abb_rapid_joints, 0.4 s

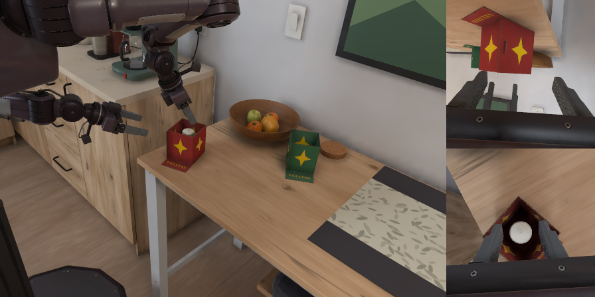R joints 95 34 -121 109 -70 -30 18, 485 -201 967, 37 -24 -90, -55 -84 0, 48. L joints -22 13 -47 109 16 -17 -6, 382 -86 937, 76 -52 -40, 56 83 0, 88. Torso joints 851. Base. Camera -316 -830 1515, 71 44 -55, 56 -82 7
T_ROB_R: MoveAbsJ [95.0,34.4,-120.6,108.8,-69.8,-30.0,17.7], vmax, fine, tool0;
T_ROB_R: g_MoveTo 48.1;
T_ROB_L: MoveAbsJ [-21.5,12.7,-47.2,109.2,16.1,-16.9,-6.2], vmax, fine, tool0;
T_ROB_L: g_MoveTo 88.2;
Set_torso [851.2];
Set_base [0.0,0.0,0.0];

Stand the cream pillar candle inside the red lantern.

T_ROB_R: MoveAbsJ [101.6,36.3,-120.7,118.2,-75.3,-27.1,24.7], vmax, fine, tool0;
T_ROB_R: g_MoveTo 88.1;
T_ROB_L: MoveAbsJ [-21.4,12.7,-47.2,109.0,16.1,-16.9,-6.1], vmax, fine, tool0;
Set_torso [852.1];
Set_base [-0.1,0.1,0.0];
